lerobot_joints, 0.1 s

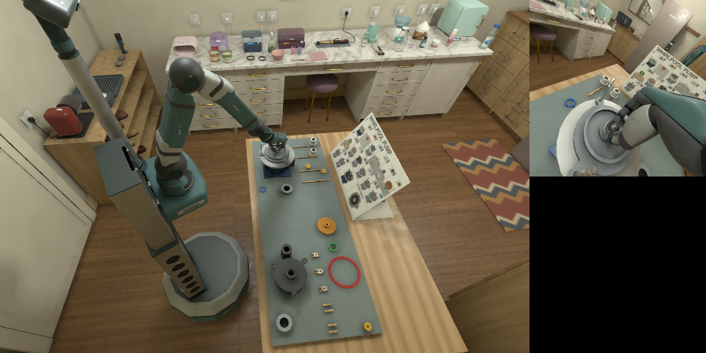R joints 4 17 132 -7 16, 533 -5 1030, 5 17 -98, 96 -28 0, 10, tips 15 29 124, 15 64 126, 7 45 62. Torso joints 720. Base. Camera 6 -718 1921, 34 53 -78, 84 -54 0
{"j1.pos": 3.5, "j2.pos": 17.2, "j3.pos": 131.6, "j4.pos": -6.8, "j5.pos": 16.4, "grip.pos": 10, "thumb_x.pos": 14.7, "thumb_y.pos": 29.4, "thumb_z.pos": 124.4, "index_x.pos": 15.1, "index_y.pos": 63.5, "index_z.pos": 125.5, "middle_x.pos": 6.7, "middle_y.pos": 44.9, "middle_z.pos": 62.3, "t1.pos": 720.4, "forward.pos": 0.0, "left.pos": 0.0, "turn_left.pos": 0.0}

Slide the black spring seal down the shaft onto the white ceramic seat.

{"j1.pos": 3.4, "j2.pos": 17.3, "j3.pos": 131.7, "j4.pos": -6.9, "j5.pos": 16.4, "grip.pos": 12, "thumb_x.pos": 14.8, "thumb_y.pos": 27.3, "thumb_z.pos": 124.4, "index_x.pos": 15.3, "index_y.pos": 65.8, "index_z.pos": 125.7, "middle_x.pos": 6.7, "middle_y.pos": 45.0, "middle_z.pos": 62.3, "t1.pos": 720.4, "forward.pos": 0.0, "left.pos": 0.0, "turn_left.pos": 0.0}
